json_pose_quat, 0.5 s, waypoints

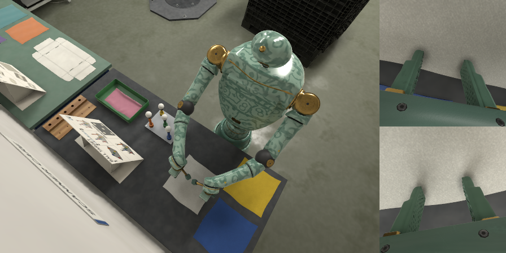R 567 -109 16, 0 0 -100, 100 1 0, 50. L 570 96 18, 1 0 -100, -100 -1 -1, 49. Base. Camera 832 114 1227, -40 -26 -88, -60 80 4
{"right": {"position": [0.567, -0.109, 0.016], "rotation": [0.001, -0.704, -0.710, 0.002], "gripper": 0.050}, "left": {"position": [0.570, 0.096, 0.018], "rotation": [0.004, -0.709, 0.705, -0.003], "gripper": 0.049}, "base": [0.000, 0.000, 0.000]}

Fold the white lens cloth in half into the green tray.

{"right": {"position": [0.567, -0.108, 0.010]}, "left": {"position": [0.570, 0.096, 0.011]}}
